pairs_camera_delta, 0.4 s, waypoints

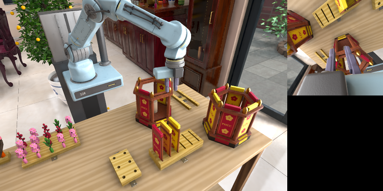R 119 -31 677, 6 87 48, -97 16 -16, 23. Camera 615, -4 -82 -57

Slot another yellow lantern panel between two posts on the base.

position x=-6 y=+78 z=-58 rotation rx=+0.8 ry=-12.7 rz=-8.4
